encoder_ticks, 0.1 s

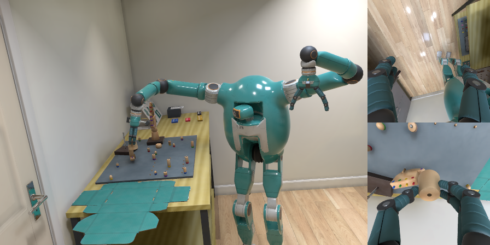R joints 77 98 -70 88 89 -80 -19, 449 -582 1005, 11 -23 -97, 88 48 -1, 37, tips 0 -28 145, 12 27 146, -12 27 147. L joints 95 92 -51 107 -65 112 -45, 368 348 1177, 0 0 -100, 0 -100 0, 126, tips 0 75 145, 12 -74 147, -12 -74 147. Torso joints 476. Base. Camera 1920 511 1560, -86 -44 -26, -43 90 -11
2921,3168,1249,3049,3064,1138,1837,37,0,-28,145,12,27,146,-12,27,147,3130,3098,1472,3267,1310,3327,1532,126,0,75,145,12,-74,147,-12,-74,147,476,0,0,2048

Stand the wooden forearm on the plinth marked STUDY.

2910,3231,1258,3026,3097,1128,1775,22,0,-17,142,12,19,144,-12,19,145,3131,3099,1473,3268,1310,3327,1532,126,0,75,145,12,-74,147,-12,-74,147,476,0,0,2048
